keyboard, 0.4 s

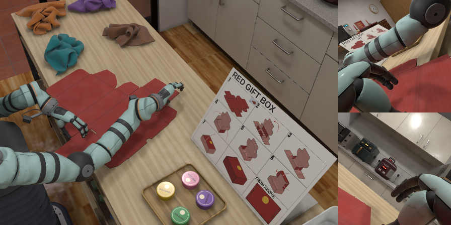R 22 1008 1021, 37 77 53, 63 -62 46, 54, tips 13 6 104, 18 72 105, 4 72 105. L -320 1017 828, 31 91 -28, -91 37 20, 52, tips 12 -7 104, 18 -72 105, 4 -72 105. Base. Camera 1897, 0 74 68, 100 0 0

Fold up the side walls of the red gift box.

R> a54 r14 s55 k2 j2 x1 L> d44 r15 w43 q14 l3 x1 thumb 1 0 0
